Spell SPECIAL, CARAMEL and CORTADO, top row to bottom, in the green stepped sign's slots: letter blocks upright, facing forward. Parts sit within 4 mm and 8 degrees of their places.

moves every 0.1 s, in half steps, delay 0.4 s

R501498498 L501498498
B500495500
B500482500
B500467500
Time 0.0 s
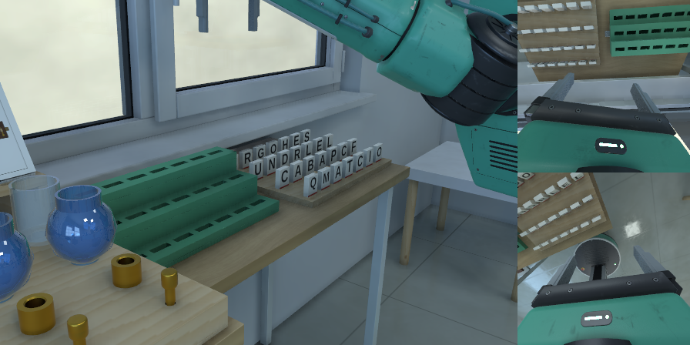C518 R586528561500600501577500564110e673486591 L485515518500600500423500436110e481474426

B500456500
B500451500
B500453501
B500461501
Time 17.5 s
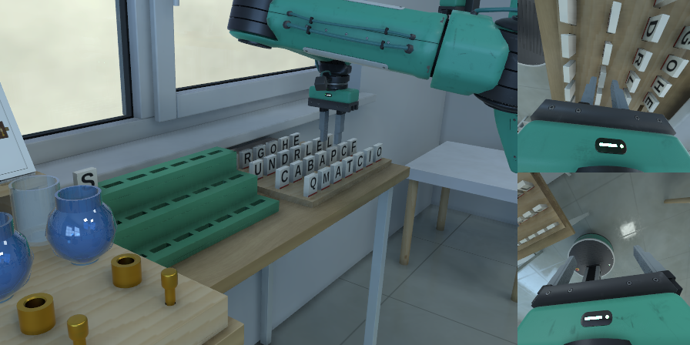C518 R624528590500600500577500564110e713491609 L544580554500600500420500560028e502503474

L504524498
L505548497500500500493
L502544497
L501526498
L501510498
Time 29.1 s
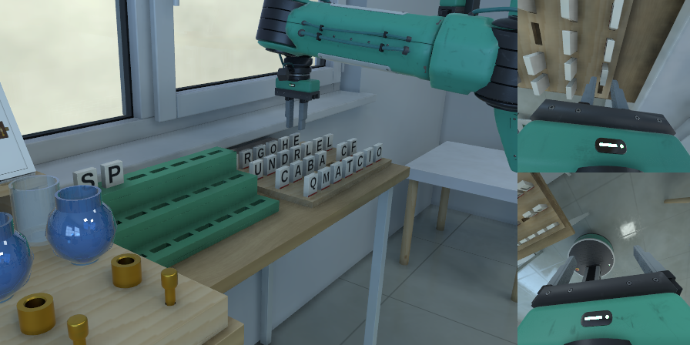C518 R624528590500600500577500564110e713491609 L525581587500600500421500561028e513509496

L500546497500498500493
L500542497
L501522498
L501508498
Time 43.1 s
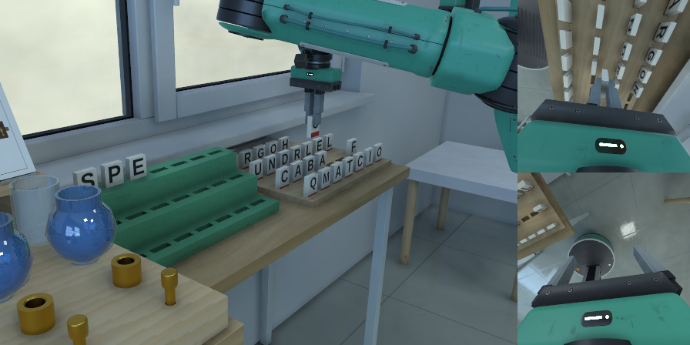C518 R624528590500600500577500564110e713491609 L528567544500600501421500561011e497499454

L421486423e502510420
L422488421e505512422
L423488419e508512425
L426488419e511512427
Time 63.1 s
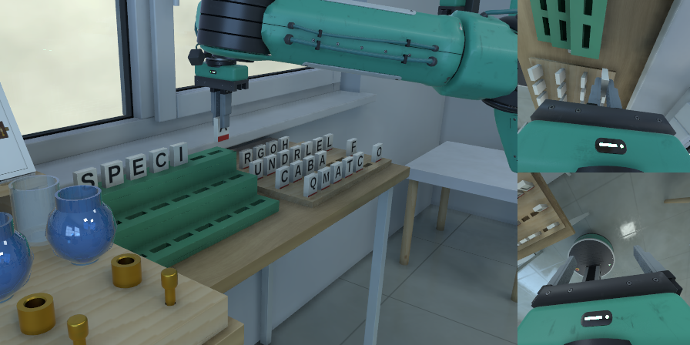C518 R624527590500600500577500564110e713491609 L479563516500600500420500561011e495505424

L484502434e515516448
L489512459e508510473
L495516481
L499508494
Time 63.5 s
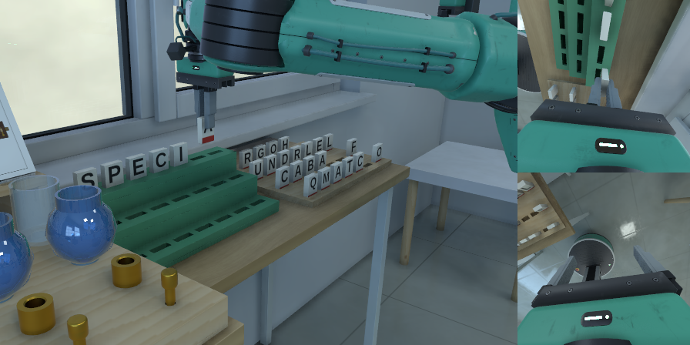C518 R624527590500600500577500564110e713491609 L473560496500600500420500561011e498506407

hold
L503498500
hold
hold
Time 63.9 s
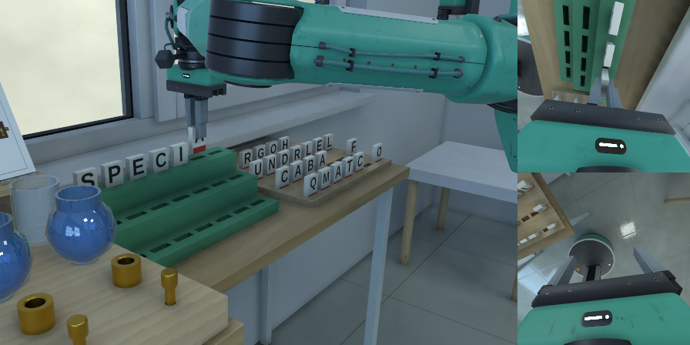C518 R624528590500600500577500564110e713491609 L471562490500600500420500561011e500508402

hold
L503498500
L504498501
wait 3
L503504500
L502510501
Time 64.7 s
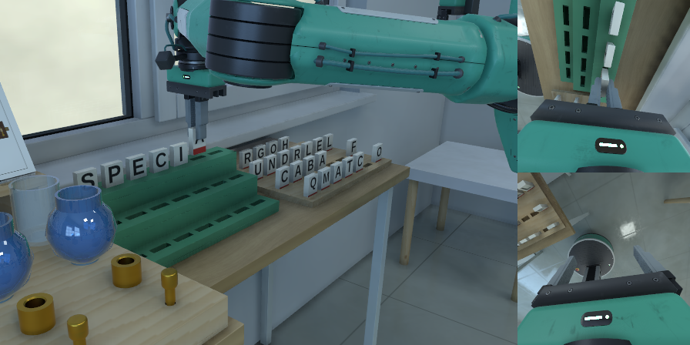C518 R624527590500600500577499564110e713491609 L472563490500600500420500561011e500508402

L500518500
L500524500
L503520500
L503512500
L501506498
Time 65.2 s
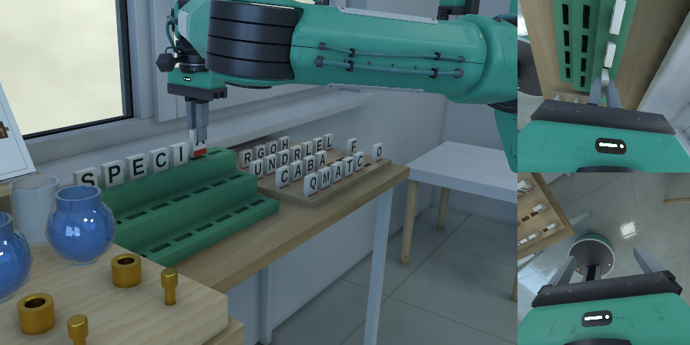C518 R624527590500600500577499564110e713491609 L472564491500600500420500561011e500509402

L501500498
hold
hold
L501500498500500500510
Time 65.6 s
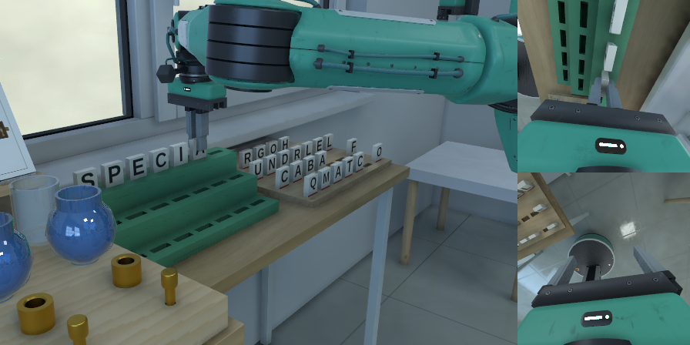C518 R624527590500600500577499564110e713491609 L472569491500600500420500561011e499510402

hold
hold
hold
L503490500
L503476500
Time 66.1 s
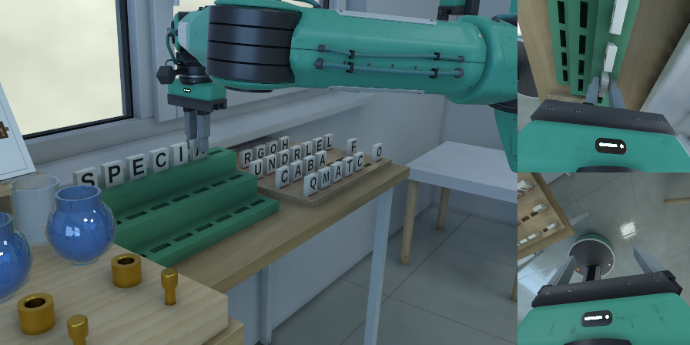C518 R624528590500600500577499564110e713491609 L472569491500600500420500561021e499510402

L503456502
L508432506
L516426518
L530444536e491474534
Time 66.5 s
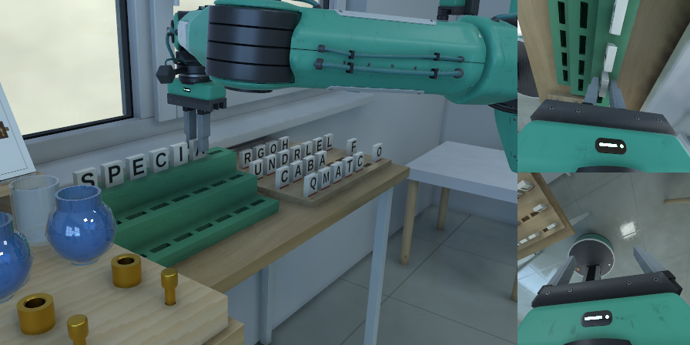C518 R624527590500600500577499564110e713491609 L472567491500600500420500561021e500510402

L544472555500500500507e488476544
L555500569e486480553
L560520575
L561528578
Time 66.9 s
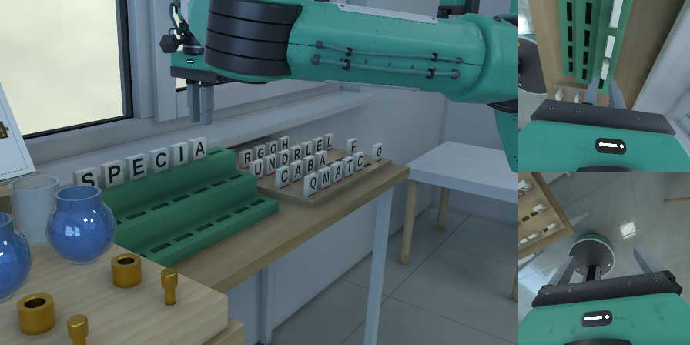C518 R624527590500600501577499564110e713491609 L475554495500600500420500561021e499505406

L561530578
L562530577
L562530577e493494581
L561530578e496494586
